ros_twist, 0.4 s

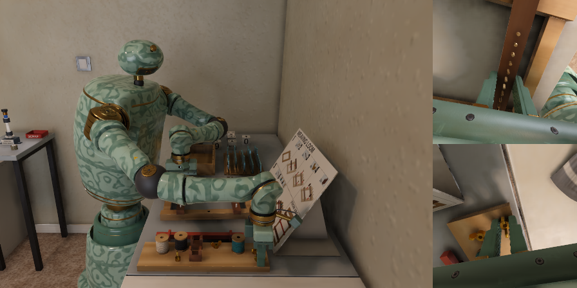R 642 -407 32, 1 1 -100, 15 -99 -1, 14. L 324 -111 51, 0 0 -100, -97 -26 0, 25. Base. Camera 678 -1132 602, -20 92 -32, 98 22 1

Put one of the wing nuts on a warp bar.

right_twist: {linear: {x: 0.000, y: 0.000, z: 0.000}, angular: {x: 0.00, y: 0.00, z: 0.00}}
right_gripper: {position: 0.000}
left_twist: {linear: {x: 0.000, y: 0.000, z: -0.011}, angular: {x: 0.00, y: 0.00, z: 0.00}}
left_gripper: {position: 0.000}
cmd_vel: {linear: {x: 0.000, y: 0.000}, angular: {z: 0.000}}
